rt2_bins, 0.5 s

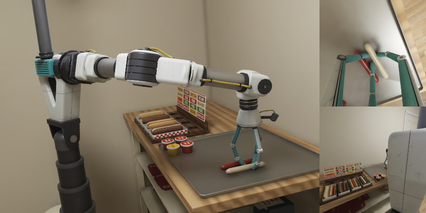R 305 -732 20, 0 0 -100, -100 -1 0, 26, tips 0 -19 199, 18 10 200, -16 9 200. Base. Camera -625 -1296 504, 67 71 -23, 71 -70 -10

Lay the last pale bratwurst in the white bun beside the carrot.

0 128 128 140 128 128 128 246 128 130 127 124 125 127 132 127 127 128 128 128
